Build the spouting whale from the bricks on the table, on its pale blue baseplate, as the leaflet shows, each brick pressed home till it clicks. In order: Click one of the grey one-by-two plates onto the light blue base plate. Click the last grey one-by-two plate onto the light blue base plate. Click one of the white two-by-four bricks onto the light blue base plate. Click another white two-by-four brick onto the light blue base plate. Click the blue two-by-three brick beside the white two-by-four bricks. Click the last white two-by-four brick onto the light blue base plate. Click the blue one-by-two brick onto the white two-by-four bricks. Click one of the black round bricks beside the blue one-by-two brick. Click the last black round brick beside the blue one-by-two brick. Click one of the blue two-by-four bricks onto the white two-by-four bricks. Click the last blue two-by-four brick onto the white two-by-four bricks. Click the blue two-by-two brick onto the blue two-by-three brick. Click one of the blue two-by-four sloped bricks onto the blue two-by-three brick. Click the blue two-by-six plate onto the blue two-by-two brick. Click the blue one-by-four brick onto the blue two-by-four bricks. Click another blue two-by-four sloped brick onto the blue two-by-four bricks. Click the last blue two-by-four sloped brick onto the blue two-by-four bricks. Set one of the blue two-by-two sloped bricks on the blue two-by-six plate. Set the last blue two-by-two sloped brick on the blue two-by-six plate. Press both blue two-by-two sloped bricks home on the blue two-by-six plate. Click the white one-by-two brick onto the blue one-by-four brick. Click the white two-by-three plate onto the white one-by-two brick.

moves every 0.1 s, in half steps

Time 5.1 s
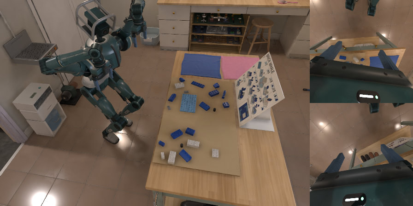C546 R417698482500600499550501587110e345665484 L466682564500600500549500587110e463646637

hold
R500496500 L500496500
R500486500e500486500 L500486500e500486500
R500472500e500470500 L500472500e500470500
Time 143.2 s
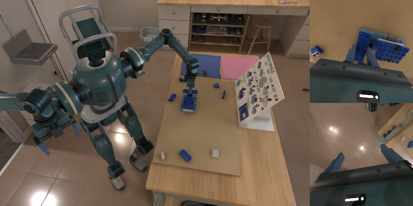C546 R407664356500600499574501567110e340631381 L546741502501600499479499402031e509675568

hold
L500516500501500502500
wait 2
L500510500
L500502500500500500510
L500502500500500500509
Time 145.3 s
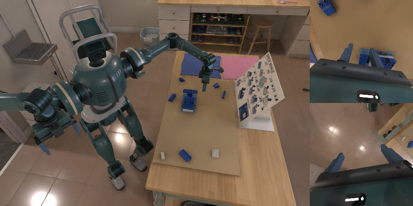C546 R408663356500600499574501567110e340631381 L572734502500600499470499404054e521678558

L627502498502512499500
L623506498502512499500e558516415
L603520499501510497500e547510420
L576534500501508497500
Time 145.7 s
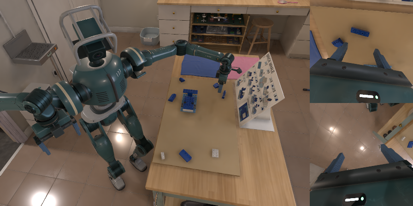C546 R408663356500600499574501567110e340631381 L597736501499600500463499407078e533681540

L546538502501506497500
L521532501
L507518501
hold
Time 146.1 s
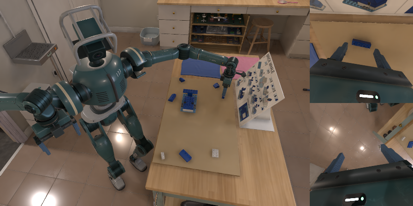C546 R408663356500600499574501567110e340631381 L603742501499600500460500408078e535683534

hold
hold
hold
L502510499
L502520499
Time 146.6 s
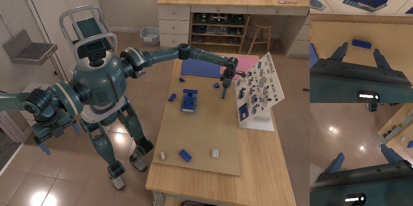C546 R407663356500600499574501567110e340631381 L603743501500600500460500408078e535683534

L502532499
L500536500501502497500
L500528500
L500516500500500500500
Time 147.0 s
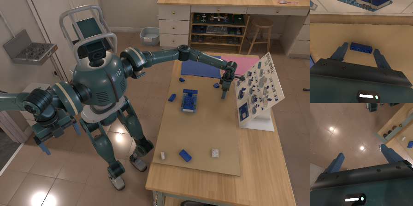C546 R408663356500600499574501567110e340631381 L604750501501600500460501408078e535685533

hold
L500502500
hold
L501500502500500500460
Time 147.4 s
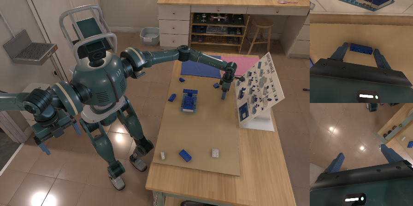C546 R407663356500600499574501567110e340631381 L604751501500600500460500408078e536686533

L500500500500500500460
L500500500500500500460
L500500500500500500460
L500500500500500500490
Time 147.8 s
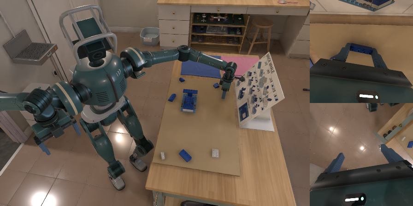C546 R407663356500600499574501567110e340631381 L604751501500600500460500408063e536686533

L500500500500500500490
L500500500500500500490
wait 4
L495488498500502500500
L487472496500508500500
L466450486500522500500
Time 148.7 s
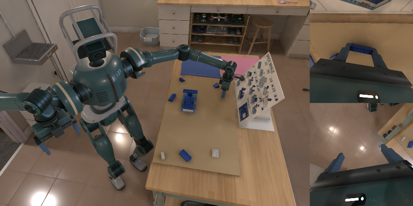C546 R408663356500600499574501567110e340631381 L602748501501600500458500409063e535685534

L443434475500536500500
L418432466498552501500
L399442459499564503500
L388464456499570503500
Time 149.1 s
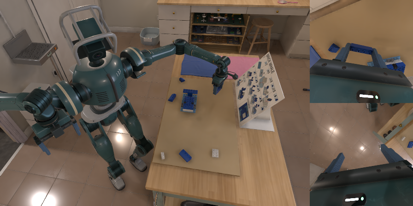C546 R407663356500600499574501567110e340631381 L586734494502600500429501430063e530680546

L385484455502572504500
L384496453502574504500
L384500453500574504500
L385502455499572503500
